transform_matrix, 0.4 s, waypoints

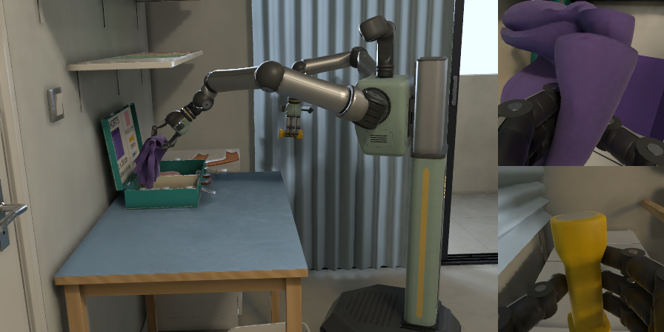R 550 -383 896, 13 -3 -99, -43 90 -9, 23, tips 0 -19 143, 23 22 146, 0 22 146, -23 23 147. L 802 411 988, 67 41 -62, 54 31 79, 4, tips 0 9 144, 23 -4 147, 0 -13 149, -23 -21 145. Base. Camera -244 1987 1352, 38 -89 -24, -92 -39 -3
right matrix: -0.895 -0.428 0.130 0.550 -0.435 0.900 -0.034 -0.383 -0.102 -0.087 -0.991 0.896; gripper: 0.023; thumb: 0.000 -0.019 0.143; index: 0.023 0.022 0.146; middle: 0.000 0.022 0.146; ring: -0.023 0.023 0.147
left matrix: -0.516 0.535 0.668 0.802 0.856 0.311 0.412 0.411 0.013 0.785 -0.619 0.988; gripper: 0.004; thumb: 0.000 0.009 0.144; index: 0.023 -0.004 0.147; middle: 0.000 -0.013 0.149; ring: -0.023 -0.021 0.145
base: 0.000 0.000 0.000

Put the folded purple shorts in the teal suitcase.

right matrix: -0.895 -0.428 0.130 0.550 -0.435 0.900 -0.034 -0.383 -0.103 -0.088 -0.991 0.897; gripper: 0.008; thumb: 0.000 -0.003 0.137; index: 0.023 0.014 0.144; middle: 0.000 0.013 0.144; ring: -0.023 0.015 0.145
left matrix: -0.532 0.560 0.635 0.862 0.847 0.340 0.409 0.436 0.014 0.755 -0.655 0.955; gripper: 0.000; thumb: 0.000 -0.006 0.137; index: 0.023 0.004 0.143; middle: 0.000 0.002 0.143; ring: -0.023 -0.020 0.144
